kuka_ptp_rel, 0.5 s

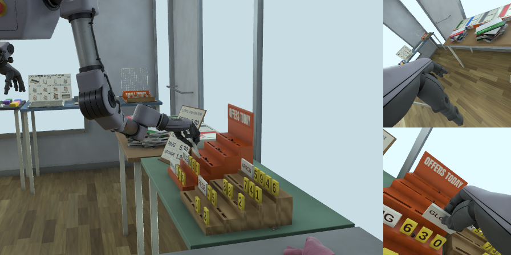R joints -14 12 82 -61 -54 102, 390 -483 175, 25 -40 -88, 40 -79 47, 0, tips 14 39 124, 21 54 126, 5 55 125, -12 41 57, -27 39 52. L joints 24 24 90 24 -77 0, 592 425 346, 0 0 -100, -100 0 0, 96, tips 15 12 123, 26 -105 124, 5 -106 125, -16 -106 122, -40 -102 103. Torso joints 715. Base. Camera -1168 -868 547, 95 24 -19, 24 -97 -2

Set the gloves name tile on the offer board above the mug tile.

R: PTP_REL {A1 19.82, A2 -4.22, A3 -27.68, A4 -21.40, A5 0.97, A6 16.89}
R: GRIP(0.0)
R: SET_little({little_x -0.2, little_y 1.0, little_z -1.2})
